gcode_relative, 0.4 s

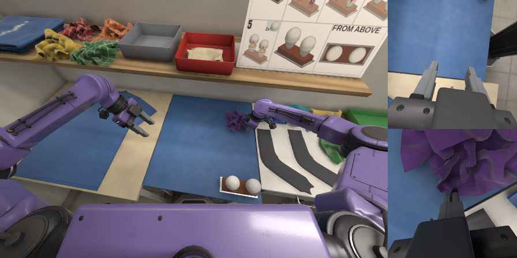R 539 -332 28, 1 -1 -100, 83 -55 1, 2. L 406 187 254, -10 -49 -87, -98 20 1, 50. Base. Head 0 57. Camera 121 -1 693, 54 0 -84, 0 -100 0

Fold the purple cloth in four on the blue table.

T1 G91 G1 X-28.2 Y48.0 Z19.8 A-0.1 B0.4 C3.3 S4.4
